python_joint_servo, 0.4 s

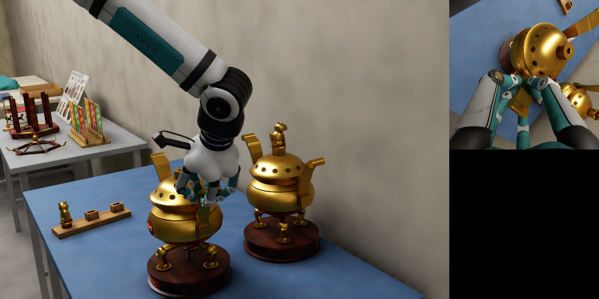R joints 3 41 92 33 64 -46, 598 96 239, -19 49 -85, 91 41 4, 19, tips 0 -21 145, 11 -4 146, 11 12 144, -12 12 145, -12 -4 146. Torso joints 777. Base. Camera 590 -800 587, 6 96 -28, 100 -8 -6
arm.servo_j([0.049, 0.720, 1.608, 0.569, 1.124, -0.811])
arm.gripper.move(0.019)
arm.move_thumb(0.000, -0.021, 0.145)
arm.move_index(0.011, -0.004, 0.146)
arm.move_middle(0.011, 0.012, 0.144)
arm.move_ring(-0.012, 0.012, 0.145)
arm.move_little(-0.012, -0.004, 0.146)
torso.move(0.777)
base.move(0.000, 0.000, 0.000)

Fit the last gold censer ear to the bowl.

arm.servo_j([0.054, 0.719, 1.601, 0.565, 1.133, -0.809])
arm.gripper.move(0.054)
arm.move_thumb(0.000, -0.038, 0.147)
arm.move_index(0.032, -0.010, 0.147)
arm.move_middle(0.020, 0.027, 0.147)
arm.move_ring(-0.023, 0.032, 0.146)
arm.move_little(-0.033, -0.010, 0.146)
